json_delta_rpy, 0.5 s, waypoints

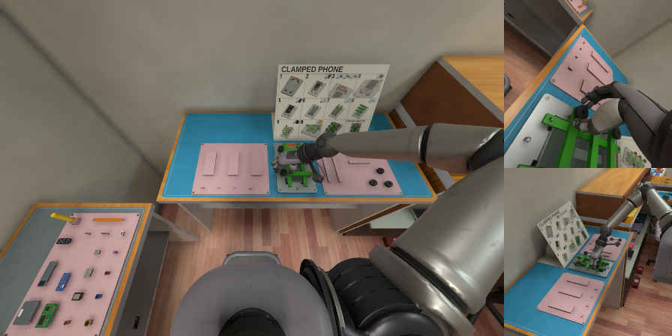R 431 -118 56, 0 0 -100, 28 96 0, 30, tips 12 18 105, 20 61 105, 5 61 105, -9 33 55. Base. Head 0 59. Camera 118 -3 602, 52 0 -86, 0 -100 0

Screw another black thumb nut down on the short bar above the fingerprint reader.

{"arm": {"position": {"x": -0.5, "y": -2.4, "z": 0.3}, "rotation": {"roll": 0.3, "pitch": -0.2, "yaw": 64.7}, "thumb": {"thumb_x": 0.3, "thumb_y": 0.0, "thumb_z": 0.0}, "index": {"index_x": 0.7, "index_y": -0.3, "index_z": 0.0}, "middle": {"middle_x": 0.0, "middle_y": 0.1, "middle_z": 0.0}, "ring": {"ring_x": 0.0, "ring_y": 0.0, "ring_z": 0.7}}, "base": {"forward": -0.2, "left": 0.2, "turn_left": 0.0}}
